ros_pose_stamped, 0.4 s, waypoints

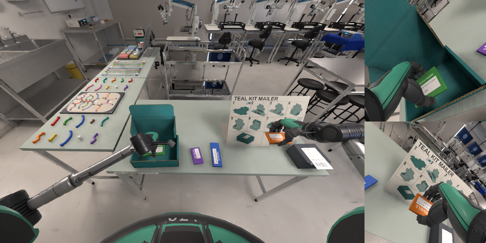R 419 -423 981, 9 -1 -100, 100 -1 9, 50, tips 14 13 124, 21 78 126, 4 78 125, -13 78 122, -28 74 109. L 425 139 878, 0 6 -100, -100 -4 0, 70, tips 15 -3 125, 21 -88 125, 5 -88 125, -12 -88 122, -27 -85 109. Base. Head 0 45. Camera 93 0 1425, 69 0 -73, 0 -100 0
right_pose: {position: {x: 0.4194, y: -0.4233, z: 0.9811}, orientation: {x: 0.709, y: 0.704, z: 0.029, w: 0.036}}
right_gripper: {position: 0.0498}
right_thumb: {thumb_x: 0.0143, thumb_y: 0.0135, thumb_z: 0.1241}
right_index: {index_x: 0.0210, index_y: 0.0782, index_z: 0.1256}
right_middle: {middle_x: 0.0043, middle_y: 0.0782, middle_z: 0.1250}
right_ring: {ring_x: -0.0126, ring_y: 0.0780, ring_z: 0.1220}
right_little: {little_x: -0.0276, little_y: 0.0739, little_z: 0.1092}
left_pose: {position: {x: 0.4250, y: 0.1395, z: 0.8780}, orientation: {x: -0.720, y: 0.693, z: 0.021, w: 0.018}}
left_gripper: {position: 0.0700}
left_thumb: {thumb_x: 0.0148, thumb_y: -0.0033, thumb_z: 0.1248}
left_index: {index_x: 0.0206, index_y: -0.0881, index_z: 0.1252}
left_middle: {middle_x: 0.0045, middle_y: -0.0885, middle_z: 0.1255}
left_ring: {ring_x: -0.0121, ring_y: -0.0877, ring_z: 0.1219}
left_little: {little_x: -0.0273, little_y: -0.0849, little_z: 0.1092}
base: {forward: 0.0000, left: 0.0000, turn_left: 0.000}
head: {pan: 0.001, tilt: 0.787}

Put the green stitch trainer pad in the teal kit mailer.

right_pose: {position: {x: 0.4190, y: -0.4232, z: 0.9814}, orientation: {x: 0.709, y: 0.704, z: 0.029, w: 0.037}}
right_gripper: {position: 0.0350}
right_thumb: {thumb_x: 0.0163, thumb_y: 0.0345, thumb_z: 0.1211}
right_index: {index_x: 0.0208, index_y: 0.0671, index_z: 0.1243}
right_middle: {middle_x: 0.0045, middle_y: 0.0714, middle_z: 0.1233}
right_ring: {ring_x: -0.0124, ring_y: 0.0751, ring_z: 0.1217}
right_little: {little_x: -0.0275, little_y: 0.0738, little_z: 0.1092}
left_pose: {position: {x: 0.4337, y: 0.1389, z: 0.8196}, orientation: {x: -0.720, y: 0.694, z: 0.019, w: 0.021}}
left_gripper: {position: 0.0549}
left_thumb: {thumb_x: 0.0147, thumb_y: -0.0234, thumb_z: 0.1245}
left_index: {index_x: 0.0199, index_y: -0.0760, index_z: 0.1245}
left_middle: {middle_x: 0.0041, middle_y: -0.0835, middle_z: 0.1250}
left_ring: {ring_x: -0.0122, ring_y: -0.0848, ring_z: 0.1218}
